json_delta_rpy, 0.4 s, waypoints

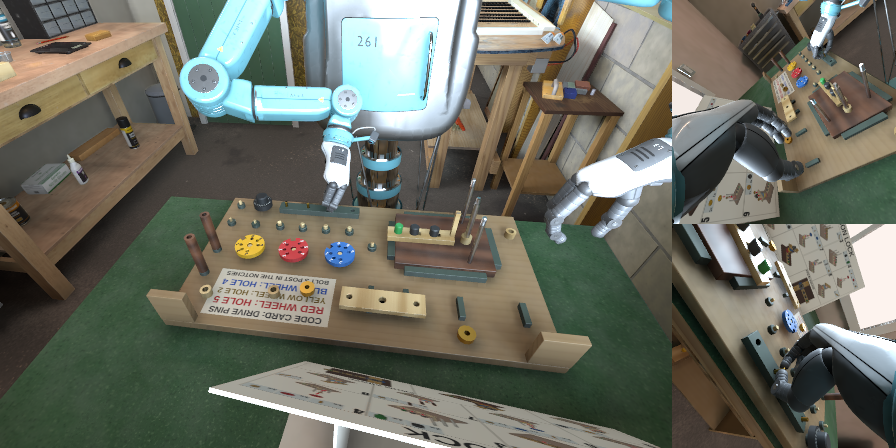R 353 -107 838, 14 -30 -95, 98 17 9, 0, tips 18 36 106, 19 54 108, 7 44 67. L 546 277 987, 0 0 -100, -17 99 0, 42, tips 15 -18 125, 24 -75 126, 6 -75 125. Base. Camera 925 5 1306, -74 -12 -66, -14 99 -3

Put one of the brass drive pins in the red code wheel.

{"right": {"position": {"x": 21.9, "y": -5.3, "z": 18.9}, "rotation": {"roll": 0.1, "pitch": -0.1, "yaw": 1.6}, "thumb": {"thumb_x": 0.1, "thumb_y": 1.5, "thumb_z": -0.6}, "index": {"index_x": 0.3, "index_y": -1.8, "index_z": -1.6}, "middle": {"middle_x": 0.0, "middle_y": 0.0, "middle_z": 1.6}}, "left": {"position": {"x": 0.1, "y": -0.1, "z": -0.1}, "grip": 0.44, "thumb": {"thumb_x": 0.1, "thumb_y": 0.4, "thumb_z": 0.1}, "index": {"index_x": 0.3, "index_y": 0.1, "index_z": 0.2}, "middle": {"middle_x": 0.0, "middle_y": -0.5, "middle_z": 0.4}}, "base": {"forward": -0.1, "left": -0.2, "turn_left": 0.0}}
